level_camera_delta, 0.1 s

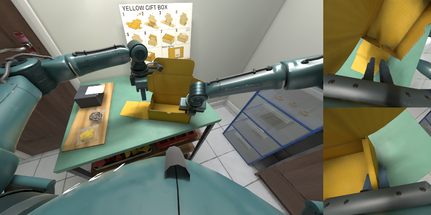R 141 436 374, 5 93 36, 99 0 -14, 9. L -87 350 401, -1 100 -1, 17 0 -99, 14. Base. Head 6 47. Camera 1216, 0 73 68, 100 0 0

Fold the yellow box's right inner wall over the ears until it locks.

R499511500500499501498 L467498503500463500487 B500500500
